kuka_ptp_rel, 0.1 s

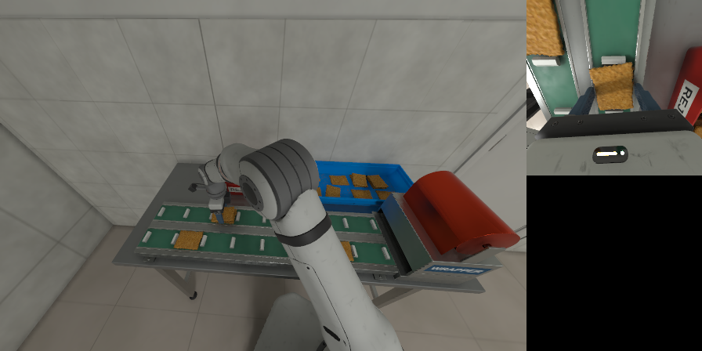R joints -68 40 90 0 50 128, 282 547 69, 0 -1 -100, 87 50 -1, 74. Torso joints 490. Base. Head 29 44. Camera -5 191 686, 63 36 -69, 49 -87 0

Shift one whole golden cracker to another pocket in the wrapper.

PTP_REL {A1 -0.01, A2 0.05, A3 -0.06, A4 0.00, A5 0.02, A6 0.01}
GRIP(70.5)
